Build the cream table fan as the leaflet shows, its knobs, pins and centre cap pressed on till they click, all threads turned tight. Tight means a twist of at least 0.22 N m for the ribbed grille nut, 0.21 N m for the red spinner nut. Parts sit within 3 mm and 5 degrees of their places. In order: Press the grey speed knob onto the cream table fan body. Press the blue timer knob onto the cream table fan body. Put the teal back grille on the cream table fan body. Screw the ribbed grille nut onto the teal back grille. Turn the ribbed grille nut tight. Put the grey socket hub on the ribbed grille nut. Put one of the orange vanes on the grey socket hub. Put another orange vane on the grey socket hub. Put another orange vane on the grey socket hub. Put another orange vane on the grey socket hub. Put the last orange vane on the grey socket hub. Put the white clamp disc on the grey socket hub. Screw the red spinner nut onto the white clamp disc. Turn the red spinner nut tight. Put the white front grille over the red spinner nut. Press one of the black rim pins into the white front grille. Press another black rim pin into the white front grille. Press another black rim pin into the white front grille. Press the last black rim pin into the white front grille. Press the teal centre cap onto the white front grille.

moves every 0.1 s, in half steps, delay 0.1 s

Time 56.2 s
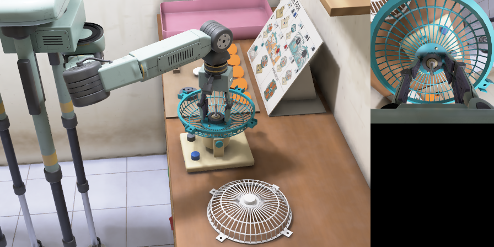C537 R516736579500600500401500513055e438684535

R500500502498384500500
R500500500500386500500e516544490
R500500500500384500500e508520496
R502502500500382500500e504508498
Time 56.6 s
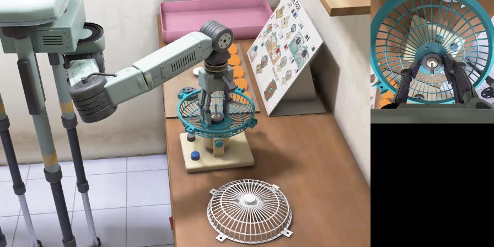C537 R517736580500600500428500431055e441691533

R500500500500386500500e502502500
R500500500500386500500e500500500
R500500500500384500500e498496500
R500500502500384500500e498498500
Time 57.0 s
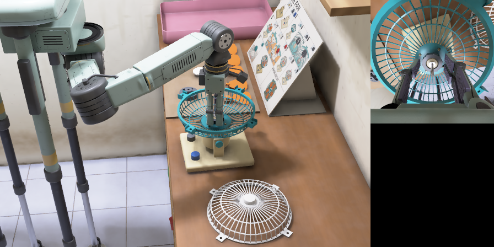C537 R517736580500600500506500400055e441691533

R498500500500384500500e500508498
R498500500500384500500e498500500
R500500500500382500500e500498500
R500500500500384500500e498496500
